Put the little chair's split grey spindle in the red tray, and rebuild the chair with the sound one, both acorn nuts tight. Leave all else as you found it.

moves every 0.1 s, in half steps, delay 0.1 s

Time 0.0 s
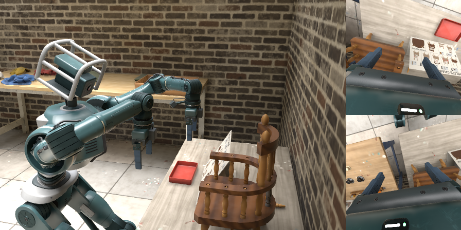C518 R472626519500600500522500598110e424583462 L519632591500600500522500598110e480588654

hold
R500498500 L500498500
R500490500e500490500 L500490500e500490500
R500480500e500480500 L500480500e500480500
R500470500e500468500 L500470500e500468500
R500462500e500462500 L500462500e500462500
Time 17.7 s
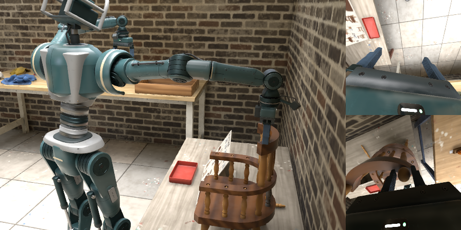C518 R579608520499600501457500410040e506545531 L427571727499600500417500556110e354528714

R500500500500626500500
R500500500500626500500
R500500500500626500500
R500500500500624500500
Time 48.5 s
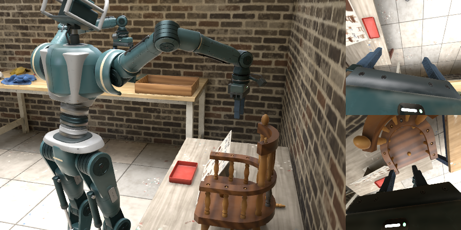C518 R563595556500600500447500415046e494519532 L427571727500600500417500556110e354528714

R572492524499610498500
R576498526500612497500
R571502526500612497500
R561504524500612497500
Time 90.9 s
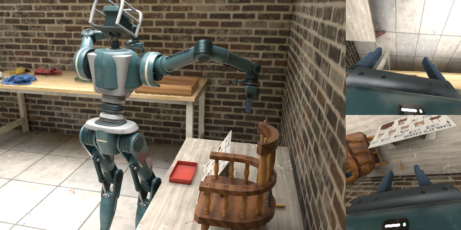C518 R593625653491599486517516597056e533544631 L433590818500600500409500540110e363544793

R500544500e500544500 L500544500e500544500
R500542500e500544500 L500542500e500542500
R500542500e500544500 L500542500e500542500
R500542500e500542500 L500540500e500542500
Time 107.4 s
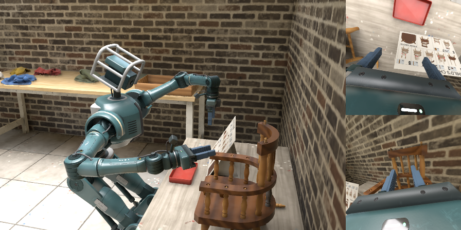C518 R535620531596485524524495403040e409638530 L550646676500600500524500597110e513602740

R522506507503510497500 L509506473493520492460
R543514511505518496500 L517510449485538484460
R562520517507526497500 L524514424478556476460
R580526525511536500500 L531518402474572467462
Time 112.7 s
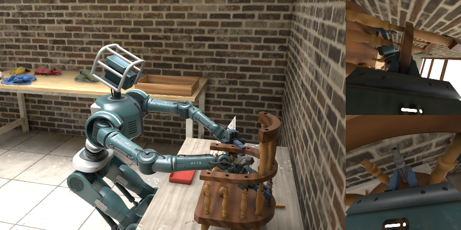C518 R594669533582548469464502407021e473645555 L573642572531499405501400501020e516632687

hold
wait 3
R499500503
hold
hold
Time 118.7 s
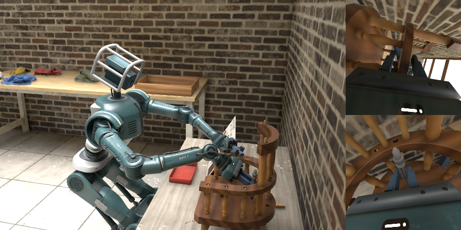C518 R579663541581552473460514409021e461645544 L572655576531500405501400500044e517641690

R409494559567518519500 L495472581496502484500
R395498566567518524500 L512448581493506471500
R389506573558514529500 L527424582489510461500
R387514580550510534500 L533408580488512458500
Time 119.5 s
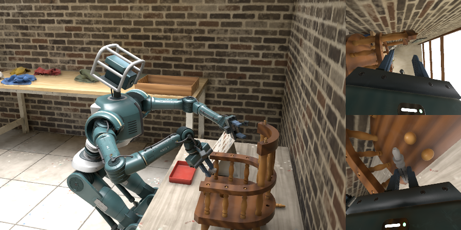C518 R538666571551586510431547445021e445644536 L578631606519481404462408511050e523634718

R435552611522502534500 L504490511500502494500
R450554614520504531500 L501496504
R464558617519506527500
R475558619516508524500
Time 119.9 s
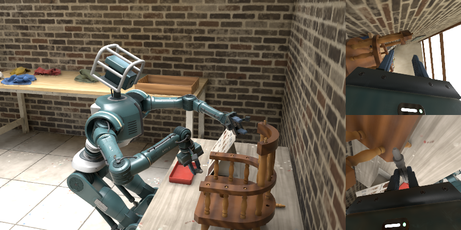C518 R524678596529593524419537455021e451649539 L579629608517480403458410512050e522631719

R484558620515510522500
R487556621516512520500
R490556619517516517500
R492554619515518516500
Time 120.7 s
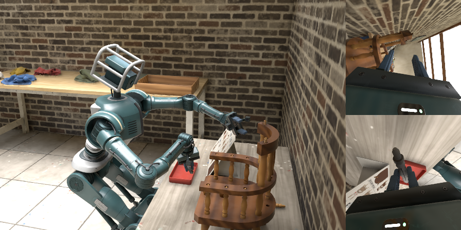C518 R520700643512591539404520480021e470665560 L579629608517480403459410511050e523632719

R488556618511530517500
R488556614510532515500
R486556615510532515500e513540585
R487554612509532513500e509536584
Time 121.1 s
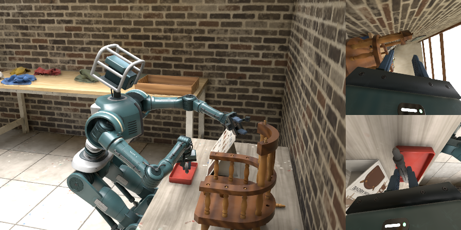C518 R517711668508590543400508503021e476674577 L579629608517480403459410511050e522632719

R489548601508528510500
R492540580507522506500
R496526555503516503500
R498514533503510501500
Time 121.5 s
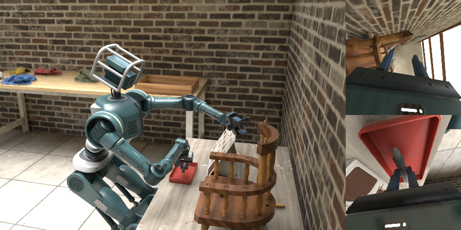C518 R515721688510588546402500521021e477681593 L579629608517480403459410511050e522632719

R499506515
hold
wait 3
R499500498
R501500497
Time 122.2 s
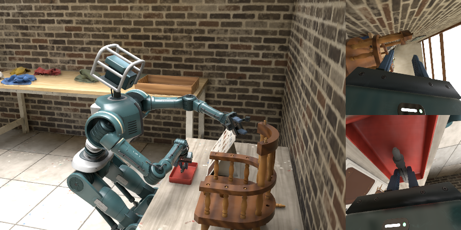C518 R515722691511588547403499524021e476683597 L579629608517480403458410511050e522632719

R501500497
hold
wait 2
R501502502
R501506504
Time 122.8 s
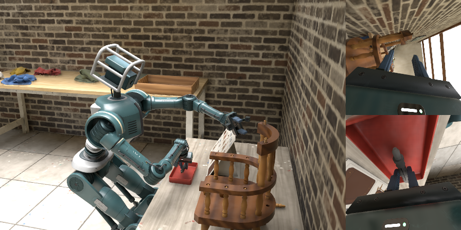C518 R515722690511588547403499524021e476683597 L579629608517480403458410511050e522632719

R501510508501500497500
R501510508
R500510506
R500510504
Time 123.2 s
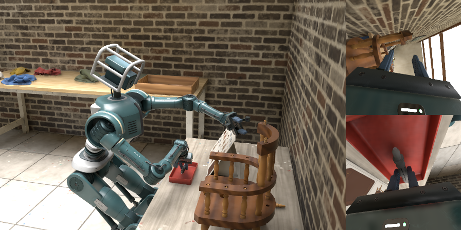C518 R515724691512587547403500524021e476683598 L579629608517480403459410511050e522632719

R500510504
R501510504
R501512502
R501512502
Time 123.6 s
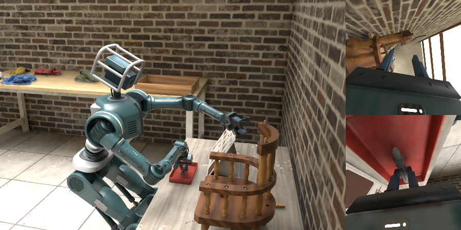C518 R515726692512587547403500524021e475684599 L579629608517480403459410511050e522632719

R500512500
R500512500
R499512498
R500512500
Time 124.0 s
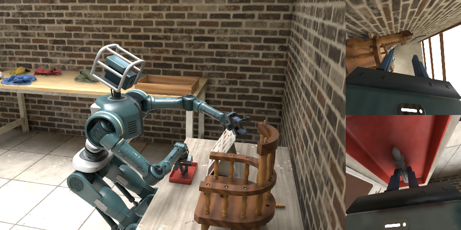C518 R515729693512587547403500524021e475685599 L579629608517480403459410511050e522632719

R500512500
R500510500
R500508500
R500508500
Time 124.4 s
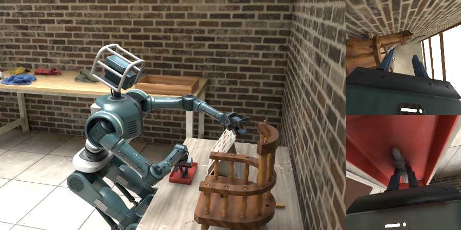C518 R515731693512587547403500524021e474685599 L579629608517480403459410511050e522632719

R500508500
R500500500
hold
hold
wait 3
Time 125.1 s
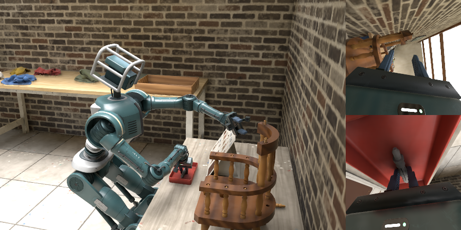C518 R515731693512587547403500524021e474686599 L579629608517480403459410511050e523632719

hold
R500498500500500500513
hold
hold
hold
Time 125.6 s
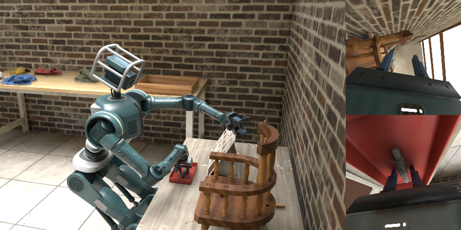C518 R515731693512587547403500524034e474686599 L579629608517480403458410511050e522632719

R500498500
R500488500
R500474500
R500450500
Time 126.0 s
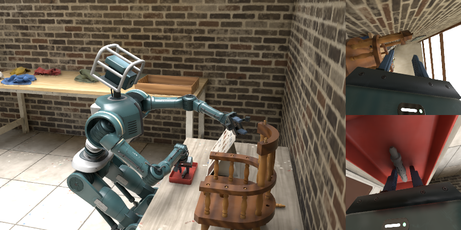C518 R515729693512587547403500524034e474685599 L579629608517480403458410511050e522632719

R499434498501506502506
R498438488501526513500
R493458475500550528500
R488474464501572540500
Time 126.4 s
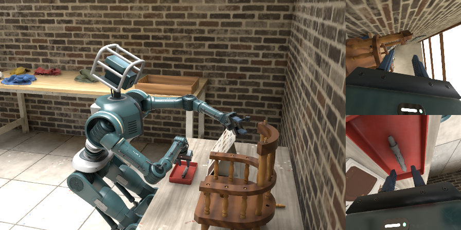C518 R515718691512588546407494536040e477683598 L579629608517480403458410512050e523632719

R482482458502582549500
R478488453501586553500
R474492448503586557500
R468496444504586561500
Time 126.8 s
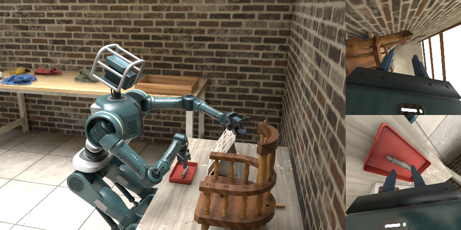C518 R511714681505591541449467579040e473686597 L579629608517480403459410512050e522632719

R461498442507582564500
R454498436511576567500
R446498431515570572500e434538457
R437494421522564575500
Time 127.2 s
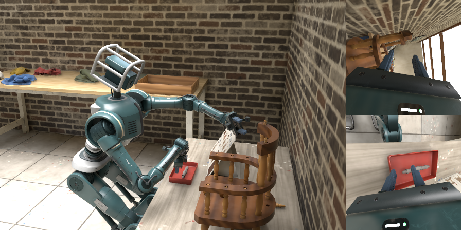C518 R501713666485585551526453584040e459696589 L579629608517480403458410512050e523632719

R433490414531556574500
R433484410538546565500
R437478409542538553500
R442474405542530535500
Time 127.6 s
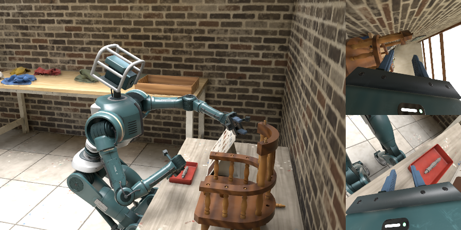C518 R489711650474562574569459559040e443701580 L579629608517480403458410511050e523632719

R446470399540526521500
R449470395536524505500e376486458
R448472393532522494500e378478468
R446476392521520481500e382468472
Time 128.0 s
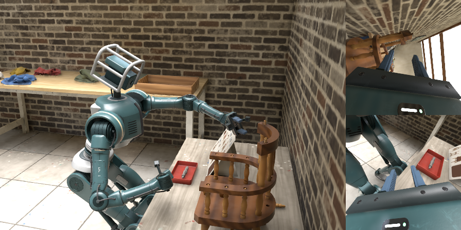C518 R476704626486534593583454530040e411700567 L579629608517480403458410512050e522632719

R444482393508516471500e390460476
R437492393495510465500e398456481
R433504397484504465500e403442475
R433512410476500471500e416432470
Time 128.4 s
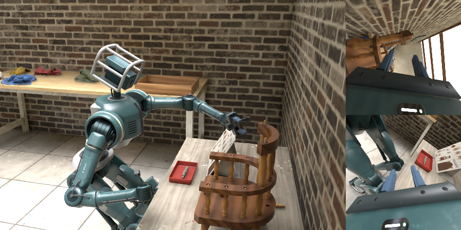C518 R463703603502537593574437524040e389690563 L579629608517480403459410512050e522632719

R442516426472496477500
R459514449477496485500
R474512467484496491500
R488506485
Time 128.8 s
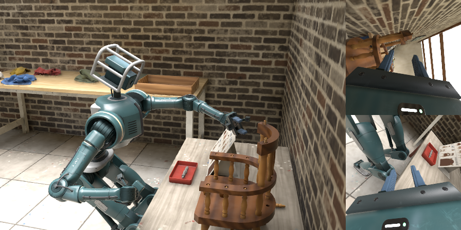C518 R454705592506550586567434534040e379682561 L579629608517480403458410512050e522632719

hold
R500502500
hold
hold
B498501506
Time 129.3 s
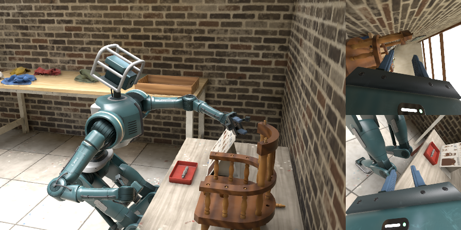C518 R453706591505552585566434537040e378681561 L579629608517480403458410511050e522632719

B494503517
B489506530
B485508542
B481509553
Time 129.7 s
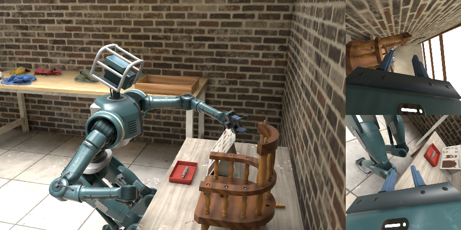C518 R455706594501552585564434539040e381681561 L580629617521480404458410510050e518632725

B478510563
B475512570
B473513576
B471513579
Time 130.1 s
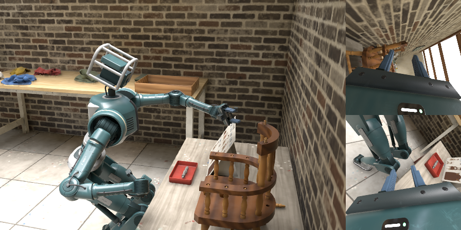C518 R459706607487552584556434550040e392681562 L578629652537480409457410502050e499632748

B471513581
B471513580
B473513577
B474512572
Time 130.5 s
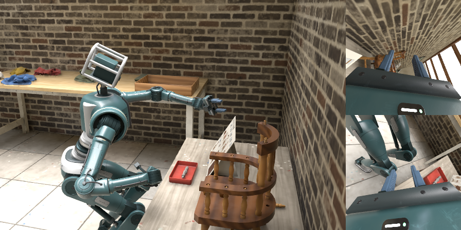C518 R461706628465552578541434563040e409681568 L564629702559480422458410491050e459632776

B477511565
B480510556
B484508547
B488506535
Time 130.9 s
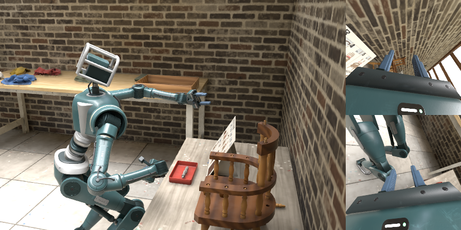C518 R459706642453552571531434569040e416681572 L549629731571480433460410484050e437632786

B492504523
B496502511
B501499508
B506496515
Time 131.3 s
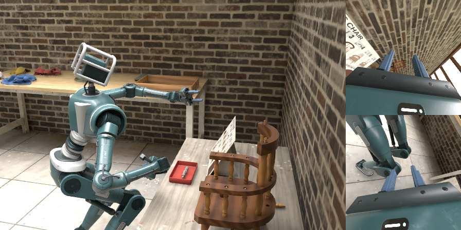C518 R457705647448552567525434571040e420681575 L540629743576480438461410481050e425632789

B510493529
B513490543
B517488555
B520486564
